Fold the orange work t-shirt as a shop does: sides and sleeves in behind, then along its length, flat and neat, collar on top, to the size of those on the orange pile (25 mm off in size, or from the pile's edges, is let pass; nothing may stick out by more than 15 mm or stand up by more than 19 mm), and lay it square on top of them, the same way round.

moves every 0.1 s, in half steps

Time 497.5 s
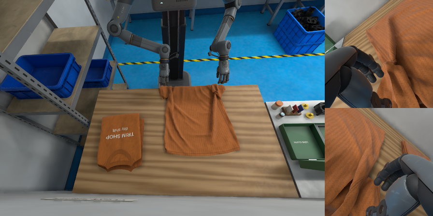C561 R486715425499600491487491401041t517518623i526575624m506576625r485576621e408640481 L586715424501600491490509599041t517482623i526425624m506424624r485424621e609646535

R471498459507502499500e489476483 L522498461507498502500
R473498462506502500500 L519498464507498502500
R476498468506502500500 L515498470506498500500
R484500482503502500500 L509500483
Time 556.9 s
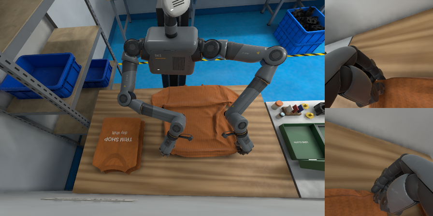C561 R489725299499600499436498423000t515545620i524557624m506557625r487551621e430681369 L594725302501600500438501578000t518453619i525440625m506442624r487447621e620635390

R501492469497496503500 L503492465496502498500
R501496469 L503496465496502498500
R500500470497498503500 L500498465497502497500
R499502469e509484489 L500500465497502497500
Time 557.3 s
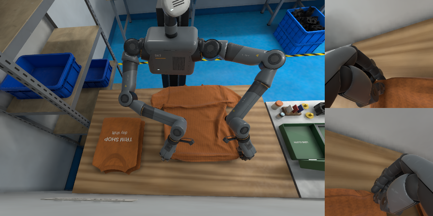C561 R489724292497600497438496422000t515545620i524557624m506557625r487551621e433678367 L595723294502600498440503580000t518453619i525440625m506442624r487447621e618638386

R499502469497498500500 L500502465
R501502469497498500500t507531482 L501504466497502500500i498526488
R503504470499498501500 L501504466
R500504470499498501500 L500506467499502499500
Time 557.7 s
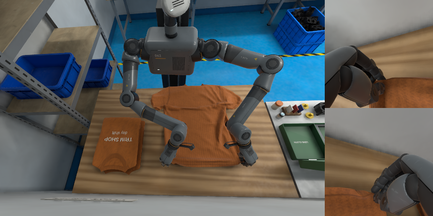C561 R489724285496600496439494421000t515545620i524557624m506557625r487551621e436675365 L595724286503600496441505580000t518453619i525440625m506442624r487447621e616641382

R498506472r500499500 L500506467497502497500e487506474
R498508472497498500500 L499506466e484506474
R498508472 L499508469e485512478
R500510473 L501510472e487518480
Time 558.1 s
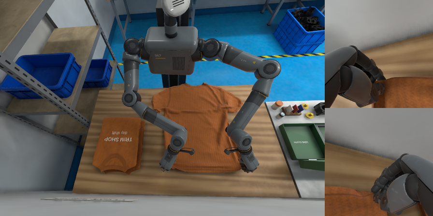C561 R489726278495600494440493420000t515545621i524557624m506557625r487550621e440674364 L595725278504600495442506581000t518453619i525440625m506442624r487447621e613643376

R502510476 L501510475
R501510477499498501500 L498510474497502500500
R500508479 L500508476
R498510483 L498510480
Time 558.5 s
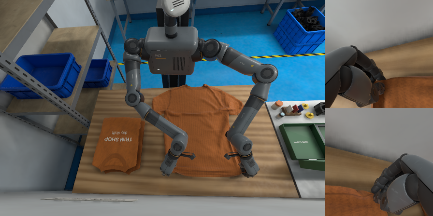C561 R489728273495600494441492420000t515545621i524557624m506557625r487550621e445673363 L595728272504600494442507581000t518453619i525440625m506442624r487447621e610647373

R499506487 L499506487
R499502493 L500502494
hold
L500500500
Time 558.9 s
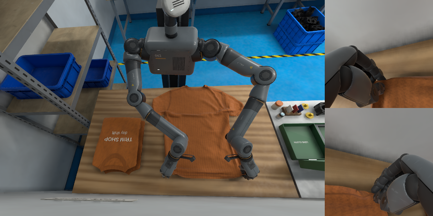C561 R489729271495600494441492420000t515545621i524557624m506557625r487550621e447672363 L595729270504600494442507581000t518453619i525440625m506442624r487447621e609648372

hold
hold
hold
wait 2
R499504499499502501500 L501504499499498499500
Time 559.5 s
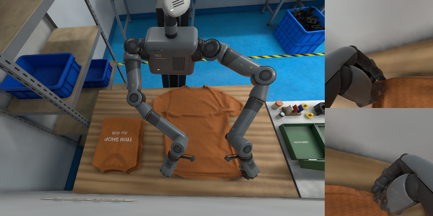C561 R489729271495600494441492420000t515545621i524557624m506557625r487550621e447672363 L595729270504600494442507581000t518453619i525440625m506442624r487447621e609648372

R499510499499504501500 L502508496497496497500
R499512499496506501500 L502512496497496497500
R496510496t507530482i498476489 L503510494497496497500i498526489
R495504494499502501500t505521489i499482492m500491495r500503500 L505504493t503482491i498520492m500509496r500498500
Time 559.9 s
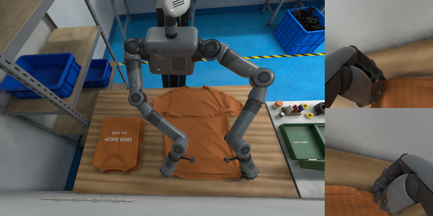C561 R488731270494599492438490422000t515545621i524556625m506557625r487550621e449673363 L596731269507599492440510579000t518453620i525440625m506442624r487447621e608650371

R495500494t503504498i499493497m500497498r499506500 L505500493t500499500i499509497m500502499r500495500
R493500493t502486503i501507500m500507500r499510500 L506498492t499517504i500495499m500492500r499492499
R492500491t502480503i501512500m500511500r499513500 L509498489t499522504i501492499m500490500r499488500
R489500485t502479502i501513500m500511500r499512500 L509500486t499522503i501491500m500489500
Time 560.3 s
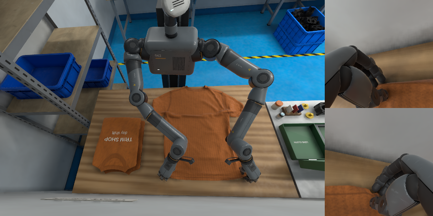C561 R487731269493599492438489422011t517535623i525562624m506563624r486560621e450673363 L597731267507599492440510579012t517466623i525437624m506436624r486439621e607650370

R488500484t500490501i501506500m500505500 L511500485t500510501i500495501m500495500r499493500
R486498485t500498500 L512498484t500502500i500499500m500499500
R486498485i500499500m500499500 L512500484t500498500i500501500m500501500r500499500
R486500485t500502500 L512500484
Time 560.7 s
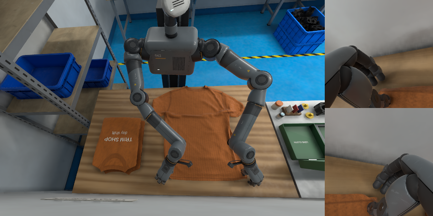C561 R484731265493599492438489422026t517525624i525568624m506567624r486567621e451671363 L600731263507599492440510579026t517475624i525433625m506432624r486433621e605651368

R488500484 L512500484t500498500m500501500
R488500484 L512500484
R489496485 L511498485
R492484491 L506482492
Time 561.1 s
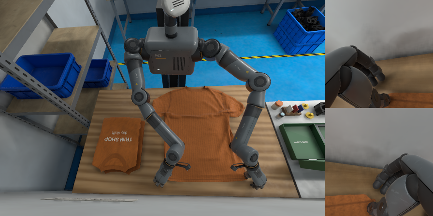C561 R482731262493599492438490422026t517525624i525567624m506567624r486567621e454670363 L602731260506599492440510579024t517474624i525433625m506433624r486433621e603652366

R496470498t499501500m500501500r500501500 L500468500i500499500m500499500r500499500
R498460504501500499500 L497456506500500500500t500501500
R498454507 L497452508501500501500e512470508
R500456508501500499500e471482492 L498456510e512468508
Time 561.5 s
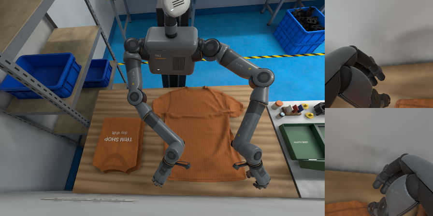C561 R481722262494600492438490422026t516526624i525567624m506568625r486568621e449668361 L602721261506600493440509579026t517474624i525432625m506432624r486432621e606648368

R500458511 L498460513504500502500
R498462515501500499500 L501462518
R495464518503500497500 L503464524501498501500
R492466524504498499500t501500500 L501466531503498503500
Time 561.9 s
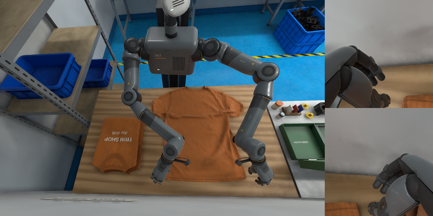C561 R481715265495600493438492422026t516526624i525567624m506568625r486568621e442666360 L602714265505600494439508579026t517475624i525432625m506432624r486432621e609642371

R487466531504496499500 L501466537503498503500
R484468539503496497500 L502468544503496503500
R480470543503496497500 L503472551504494502500
R477472546504494499500 L506476557504494502500
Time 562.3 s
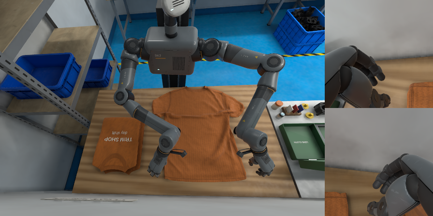C561 R477707274497600496441495419026t517526624i525567624m506568625r486568621e431667362 L602706276503600496436505577026t517475624i525432625m506432624r486432621e614636379

R477478549504494499500e443502514 L506478560503494503500
R477482551504494499500 L506482563503494503500
R475484553504492499500 L507486564504494502500
R477490551504492496500 L507490561504494502500
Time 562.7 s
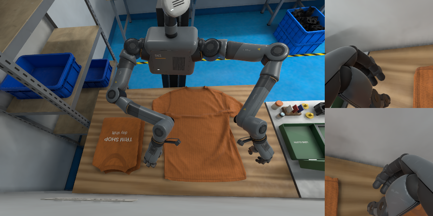C561 R472703286499600498446497416026t517526624i525567624m506568625r486568621e418668366 L604703290502600498433503574026t517475624i525432625m506432624r486432621e619631389

R477494549504494496500 L506492560504494502500
R478496544504494499500 L506496554503496503500
R481496536503496500500 L505498544503496503500
R489500521503498500500 L505498526
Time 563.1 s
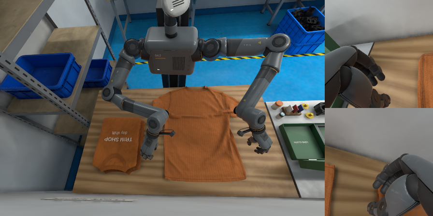C561 R468702295500600499449499414026t517526624i525567624m506568625r486568621e410671371 L605702301500600500430500572026t517475624i525432625m506432624r486432621e621626398

L501500507
hold
R501500499
R499500501t500499500i500502500m500501500r500501500
